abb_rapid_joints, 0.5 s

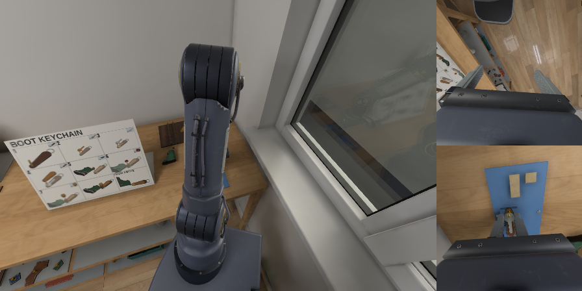R joints 92 4 9 130 -6 26 -17, 92 -475 50, 0 0 -100, 88 48 0, 21. L joints -18 9 6 66 -21 111 17, 391 213 452, 0 0 -100, 0 100 0, 110. Torso joints 512. Base. Head -77 51. Camera -12 -75 701, 14 -62 -77, -98 -22 0
T_ROB_R: MoveAbsJ [92.0,3.8,9.3,129.9,-6.4,26.4,-16.6], vmax, fine, tool0;
T_ROB_R: g_MoveTo 21.5;
T_ROB_L: MoveAbsJ [-17.5,9.5,6.3,66.3,-20.8,111.4,17.4], vmax, fine, tool0;
T_ROB_L: g_MoveTo 110.0;
Set_torso [512.2];
Set_base [0.0,0.0,0.0];
Set_head [-77.4,50.7];

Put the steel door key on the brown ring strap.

T_ROB_R: MoveAbsJ [91.3,6.9,8.7,130.4,-8.4,22.9,-14.6], vmax, fine, tool0;
T_ROB_R: g_MoveTo 15.7;
Set_base [0.0,-0.1,0.0];
Set_head [-77.3,50.6];
